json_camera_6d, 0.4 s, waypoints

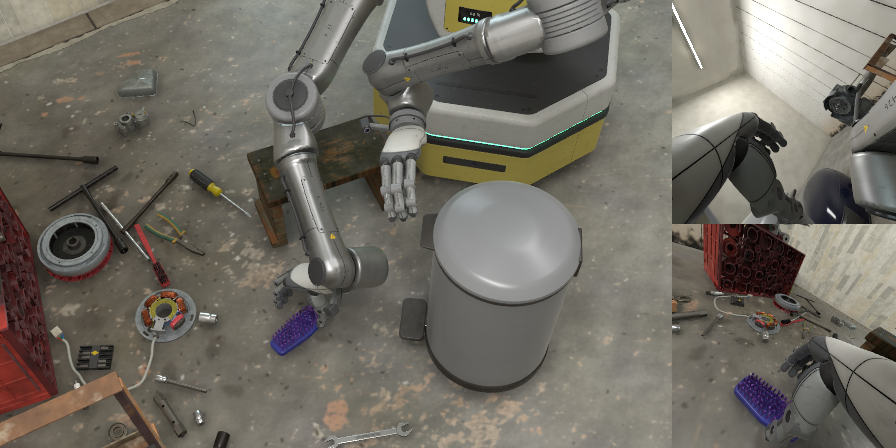R -72 178 1644, -10 69 72, -82 -47 33, 76, tips 11 4 134, 25 97 136, 6 97 135, -11 98 131. L 114 -23 1389, 15 99 4, 28 -8 96, 80, tips 11 -3 134, 25 -99 135, 6 -99 135, -11 -100 131. Camera 1510, -5 -58 -81
{"right": {"position": [-0.072, 0.178, 1.644], "rotation": [-0.558, 0.557, -0.614, -0.823, -0.465, 0.325], "gripper": 0.076, "thumb": [0.011, 0.004, 0.134], "index": [0.025, 0.097, 0.136], "middle": [0.006, 0.097, 0.135], "ring": [-0.011, 0.098, 0.131]}, "left": {"position": [0.114, -0.023, 1.389], "rotation": [-0.948, 0.128, 0.292, 0.283, -0.079, 0.956], "gripper": 0.080, "thumb": [0.011, -0.003, 0.134], "index": [0.025, -0.099, 0.135], "middle": [0.006, -0.099, 0.135], "ring": [-0.011, -0.100, 0.131]}}

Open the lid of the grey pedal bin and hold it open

{"right": {"position": [-0.072, 0.178, 1.646], "rotation": [-0.558, 0.558, -0.614, -0.823, -0.466, 0.325], "gripper": 0.076, "thumb": [0.011, 0.005, 0.133], "index": [0.025, 0.097, 0.135], "middle": [0.006, 0.097, 0.135], "ring": [-0.011, 0.098, 0.131]}, "left": {"position": [0.115, -0.020, 1.391], "rotation": [-0.948, 0.128, 0.292, 0.284, -0.080, 0.956], "gripper": 0.080, "thumb": [0.010, -0.003, 0.134], "index": [0.024, -0.099, 0.135], "middle": [0.006, -0.099, 0.135], "ring": [-0.011, -0.099, 0.131]}}
